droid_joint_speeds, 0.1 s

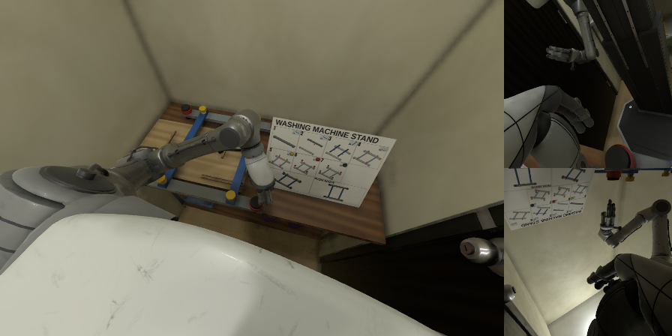R joints -58 13 -19 94 -10 101 -120, 81 -291 192, 44 -35 82, 51 85 9, 104, tips 9 -10 133, 25 112 135, 7 113 135, -11 113 131. L joints 25 38 -37 137 85 -97 -48, 353 104 167, 1 0 -100, 64 77 1, 56, tips 13 -14 134, 25 -87 136, 7 -87 135, -10 -44 70. Torso joints 855. Base. Camera 115 26 719, 49 20 -85, 38 -93 0

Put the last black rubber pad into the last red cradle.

[0.00, 0.00, 0.00, 0.00, 0.00, 0.00, 0.00, 0.00, 0.000, 0.000, 0.000, 0.000, 0.000, 0.000, 0.000, 0.000, 0.000, 0.000, 0.000, 0.000, 0.00, 0.00, 0.00, 0.00, 0.00, 0.00, 0.00, 0.46, 0.000, 0.000, 0.000, 0.000, 0.000, 0.000, 0.000, 0.000, 0.000, 0.000, 0.000, 0.000, 0.000, 0.000, 0.000, 0.00]
